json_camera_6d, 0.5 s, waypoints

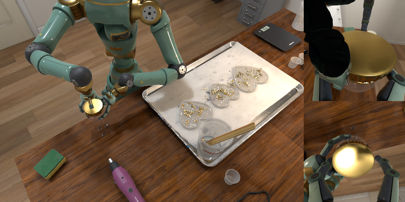R -226 24 833, 0 59 81, -91 34 -25, 73, tips 0 -43 96, 0 41 97. L -221 44 863, -69 72 -5, -66 -60 45, 70, tips 0 48 92, 0 -33 99. Camera 818, -1 -59 -80
{"right": {"position": [-0.226, 0.024, 0.833], "rotation": [0.416, 0.733, -0.539, -0.910, 0.335, -0.245], "gripper": 0.073, "thumb": [0.000, -0.043, 0.096], "index": [0.000, 0.041, 0.097]}, "left": {"position": [-0.221, 0.044, 0.863], "rotation": [-0.287, -0.344, -0.894, -0.662, -0.603, 0.445], "gripper": 0.070, "thumb": [0.000, 0.048, 0.092], "index": [0.000, -0.033, 0.099]}}

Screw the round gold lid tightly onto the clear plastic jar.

{"right": {"position": [-0.245, 0.010, 0.809], "rotation": [0.456, 0.631, -0.628, -0.887, 0.381, -0.261], "gripper": 0.081, "thumb": [0.000, -0.047, 0.096], "index": [0.000, 0.046, 0.097]}, "left": {"position": [-0.221, 0.044, 0.863], "rotation": [-0.285, -0.344, -0.895, -0.665, -0.602, 0.442], "gripper": 0.056, "thumb": [0.000, -0.009, 0.081], "index": [0.000, 0.020, 0.072]}}
